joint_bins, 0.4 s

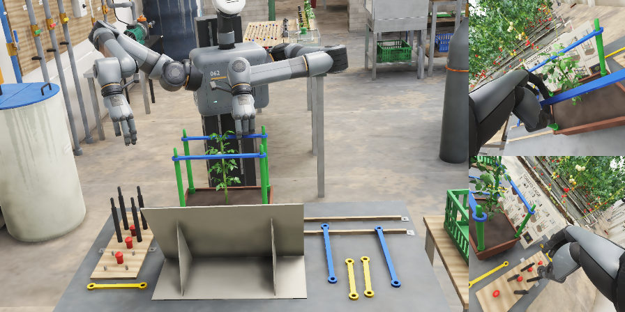R joints 30 131 -28 121 122 -43 8, 496 -410 345, -2 1 -100, 99 17 -2, 29, tips 17 24 123, 26 70 125, 6 70 124, -13 40 67. L joints 91 44 -75 118 56 -84 94, 538 -68 303, 6 -5 -100, -100 6 -7, 3, tips 17 -32 107, 25 -57 109, 6 -45 63, -14 -43 57. Torso joints 545. Base. Camera 2014 -355 910, -90 16 -40, 21 97 -8

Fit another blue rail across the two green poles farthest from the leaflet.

129 129 128 128 129 128 128 79 128 128 128 128 128 128 128 128 128 128 128 128 128 128 128 128 128 128 128 27 128 133 128 129 122 128 128 128 130 128 128 130 128 128 128 128
